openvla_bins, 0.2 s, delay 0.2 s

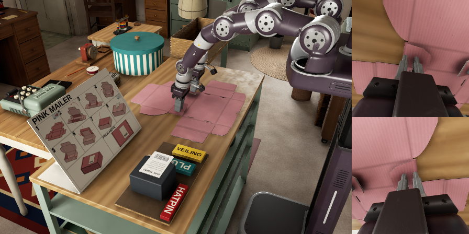R 94 -148 1648, -13 80 58, 40 -49 77, 18. L 14 -44 1498, -12 78 61, 41 -53 75, 18. Base. Camera 1689, 0 -83 -56

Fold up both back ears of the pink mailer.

129 128 128 128 128 128 49 128 129 128 128 128 128 49 128 128 128
